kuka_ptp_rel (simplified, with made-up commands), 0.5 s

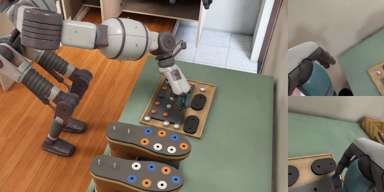R joints -17 133 42 107 69 -73 109, 796 -356 84, 1 0 -100, 65 -76 0, 3, tips 24 41 133, 27 73 135, 8 56 79. L joints 142 27 -75 100 72 -97 70, 761 -23 346, 0 0 -100, -100 0 0, 119, tips 22 14 152, 30 -130 154, 6 -130 154. Torso joints 271. Base. Camera 922 -1332 1052, -19 70 -69, 97 26 0

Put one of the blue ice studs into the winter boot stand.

R: PTP_REL {A1 9.15, A2 -7.99, A3 -0.76, A4 -1.99, A5 3.24, A6 -2.92, A7 -13.59}
R: GRIP(0.0)
L: PTP_REL {A1 -0.10, A2 0.04, A3 -0.04, A4 0.02, A5 -0.04, A6 0.07, A7 0.00}
